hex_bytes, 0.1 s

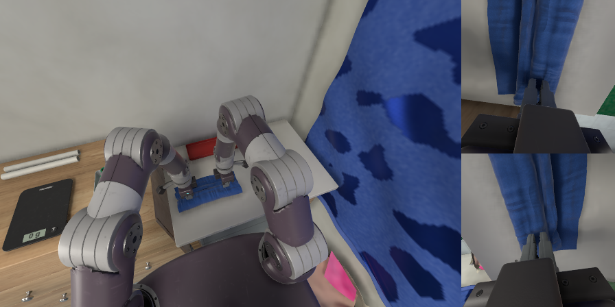R -23 771 431, 0 100 -1, -33 1 95, 9. L -181 771 372, 0 100 1, 31 1 -95, 9. Base. Head -20 52. Camera 825, 0 79 61, 100 0 0

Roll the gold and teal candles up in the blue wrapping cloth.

80183B838800800800E667FD7CB836800800800E5C800800800800800
